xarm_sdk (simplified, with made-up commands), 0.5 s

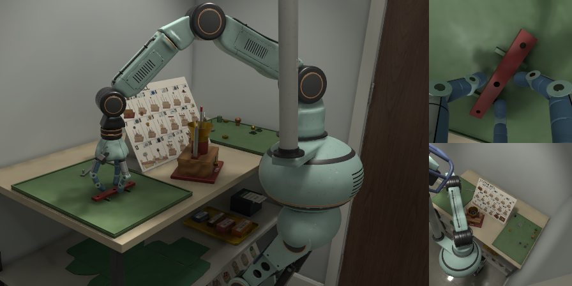R 329 486 38, 0 0 -100, 100 1 0, 42, tips 0 -29 147, 25 14 146, -25 14 147. Base. Camera -533 1267 563, 52 -79 -32, -82 -56 6
arm.set_servo_cartesian([329.2, 486.3, 38.4, -180.0, 0.1, 90.5])
arm.set_gripper_position(251)
arm.move_thumb(0.0, -29.3, 146.8)
arm.move_index(24.9, 14.2, 146.3)
arm.move_middle(-25.3, 14.4, 146.8)
base.move(0.0, 0.0, 0.0)

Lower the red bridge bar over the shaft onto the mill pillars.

arm.set_servo_cartesian([329.3, 486.2, 29.1, -180.1, 0.0, 90.5])
arm.set_gripper_position(212)
arm.move_thumb(0.0, -24.3, 146.8)
arm.move_index(20.9, 12.2, 146.3)
arm.move_middle(-20.3, 11.4, 146.8)
base.move(-0.1, 0.2, 0.0)
